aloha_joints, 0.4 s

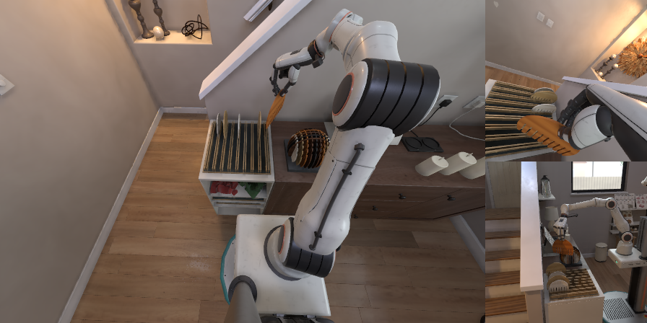R joints 13 23 79 17 82 -107, 688 7 362, 3 5 -100, 52 85 6, 0, tips 21 55 176, 34 76 178, 9 77 177, -15 61 79, -31 60 72. Torso joints 578. Base. Camera 12 158 811, 54 2 -84, 3 -100 0
[0.225, 0.396, 1.376, 0.303, 1.434, -1.870, 0.00, 0.021, 0.055, 0.176, 0.034, 0.076, 0.178, 0.009, 0.077, 0.177, -0.015, 0.061, 0.079, -0.031, 0.060, 0.072, 0.578, 0.000, 0.000, 0.000]

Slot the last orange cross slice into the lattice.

[0.324, 0.207, 1.626, 0.357, 1.229, -1.678, 0.00, 0.023, 0.069, 0.172, 0.033, 0.070, 0.176, 0.008, 0.071, 0.175, -0.015, 0.062, 0.079, -0.031, 0.059, 0.072, 0.578, 0.000, 0.000, 0.000]
